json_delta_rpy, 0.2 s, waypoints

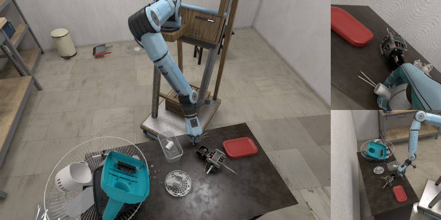R 619 366 17, 0 0 -100, 65 76 0, 10, tips 15 29 124, 16 64 125, 6 44 73, -10 40 64, -21 39 59. Camera 1162 530 854, -56 -36 -74, -53 85 -1

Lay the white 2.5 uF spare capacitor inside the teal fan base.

{"arm": {"position": {"x": 0.1, "y": -0.4, "z": 3.9}, "grip": 0.00, "thumb": {"thumb_x": 2.0, "thumb_y": 21.1, "thumb_z": -7.8}, "index": {"index_x": 2.8, "index_y": -20.0, "index_z": -7.7}, "middle": {"middle_x": 0.0, "middle_y": 0.0, "middle_z": -3.0}, "ring": {"ring_x": 0.0, "ring_y": 0.0, "ring_z": -3.0}, "little": {"little_x": 1.0, "little_y": 1.0, "little_z": -3.0}}}
